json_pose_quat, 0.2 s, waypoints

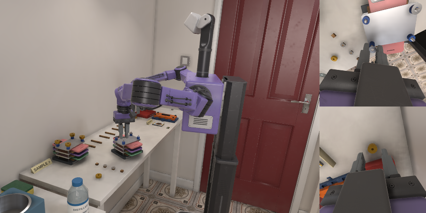R 486 -438 54, 0 0 -100, 88 -48 0, 40. L 405 172 118, 0 0 -100, -85 -52 0, 17. Base. Camera 123 1192 566, 11 -96 -27, -99 -13 6
{"right": {"position": [0.486, -0.438, 0.054], "rotation": [0.002, 0.861, 0.509, 0.001], "gripper": 0.040}, "left": {"position": [0.405, 0.172, 0.118], "rotation": [0.001, 0.872, -0.489, -0.001], "gripper": 0.017}, "base": [0.000, 0.000, 0.000]}

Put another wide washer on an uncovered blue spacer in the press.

{"right": {"position": [0.485, -0.438, 0.054]}, "left": {"position": [0.404, 0.175, 0.108], "rotation": [0.000, 0.872, -0.489, -0.001], "gripper": 0.013}}
